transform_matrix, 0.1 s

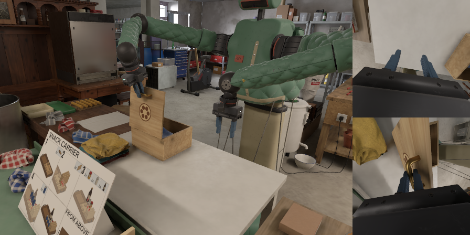R 759 -149 328, -33 -5 -94, -94 -12 33, 12. L 591 239 222, 0 0 -100, 14 -99 0, 54. Camera 1325 798 616, -60 -72 -35, -77 63 2
right matrix: 0.132 -0.935 -0.328 0.759 -0.991 -0.123 -0.049 -0.149 0.005 0.331 -0.943 0.328; gripper: 0.012
left matrix: 0.990 0.143 -0.002 0.591 0.143 -0.990 0.001 0.239 -0.002 -0.001 -1.000 0.222; gripper: 0.054

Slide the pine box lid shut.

right matrix: 0.132 -0.945 -0.300 0.735 -0.991 -0.126 -0.041 -0.152 0.001 0.303 -0.953 0.330; gripper: 0.008
left matrix: 0.990 0.142 -0.002 0.591 0.142 -0.990 0.001 0.239 -0.002 -0.001 -1.000 0.222
